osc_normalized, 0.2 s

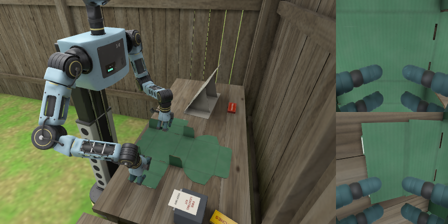R 374 -244 68, -1 38 -92, -2 92 38, 20, tips 19 -18 109, 19 18 109, -19 18 109, -19 -18 109. L 361 53 104, 0 1 -100, -3 100 1, 20, tips 19 18 109, 19 -18 109, -19 -18 109, -19 18 109. Base. Camera 715 -742 808, -32 76 -56, 92 39 -1

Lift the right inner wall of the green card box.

[0.000, 0.000, 0.000, 0.000, 0.000, 0.000, 0.63, 0.000, 0.000, 0.000, 0.000, 0.000, 0.000, 0.000, 0.000, 0.000, 0.000, 0.000, 0.000, 0.000, 0.000, 0.000, 0.000, 0.000, 0.000, 0.64, 0.000, 0.000, 0.000, 0.000, 0.000, 0.000, 0.000, 0.000, 0.000, 0.000, 0.000, 0.000, 0.000, 0.000, 0.000]
